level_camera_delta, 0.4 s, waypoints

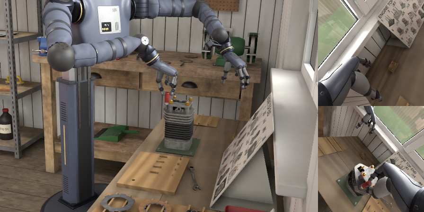R 48 400 1504, 4 100 -1, 99 -4 9, 7, tips 15 31 124, 16 61 126, 7 45 62, -10 43 56, -22 42 51. L 341 401 1697, -1 100 0, -73 -1 68, 94, tips 15 8 124, 24 -101 125, 6 -101 125, -10 -41 66, -21 -39 60. Base. Camera 608, 1 29 96, 100 -4 0

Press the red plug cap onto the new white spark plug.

R500499500500500500510t500493500i500507500m500499504r500498502l501498503 L500500500500500500500t500500500i500500500m500501500l500500500 B500500500
